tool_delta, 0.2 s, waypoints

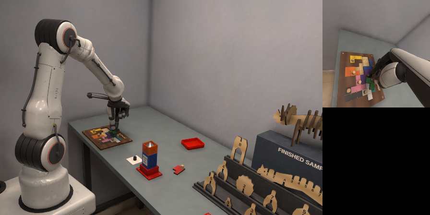R -224 596 1304, -2 100 0, 0 0 100, 1, tips 21 56 177, 34 79 178, 9 77 177, -14 58 88, -31 57 80. Base. Camera 665, 2 34 94, 100 -5 0

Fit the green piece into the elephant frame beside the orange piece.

R531519503499503481499t501504499i499497499m500498499r500500500l500500500
